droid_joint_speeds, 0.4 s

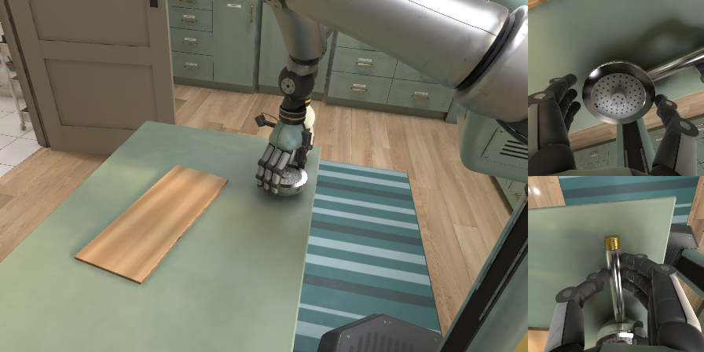R joints 104 34 -128 112 -58 1 -26, 469 -188 820, -1 0 -100, -98 -18 1, 16, tips 0 -18 144, 23 15 146, 0 15 146, -23 15 146. L joints 108 -1 -123 102 -55 11 -98, 443 -31 846, 0 2 -100, -33 -94 -2, 116, tips 0 68 144, 23 -64 147, 0 -66 147, -23 -63 146. Torso joints 701. Base. Camera 243 717 1364, 27 -78 -56, -93 -36 6

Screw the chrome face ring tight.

[0.00, 0.00, 0.00, 0.00, 0.00, 0.00, 0.00, 0.99, 0.000, 0.000, 0.000, 0.000, 0.000, 0.000, 0.000, 0.000, 0.000, 0.000, 0.000, 0.000, -0.25, 0.12, 0.30, -0.05, -0.37, -0.17, 1.98, 0.11, 0.000, -0.002, 0.002, 0.000, 0.000, 0.000, 0.000, 0.003, 0.000, 0.000, 0.000, 0.000, 0.000, 0.000, 0.000, 0.000]
